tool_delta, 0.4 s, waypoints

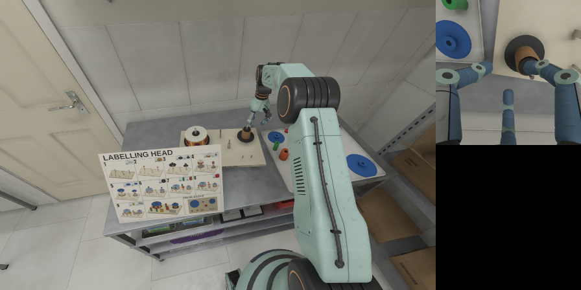R 194 583 654, 0 100 1, -96 0 27, 50, tips 0 -33 146, 28 17 146, -28 16 146. Base. Head -12 50. Camera 1564, 0 76 65, 100 0 0

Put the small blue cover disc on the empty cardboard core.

R465414551500500500486t500505499i494497498m506497498 B500500500
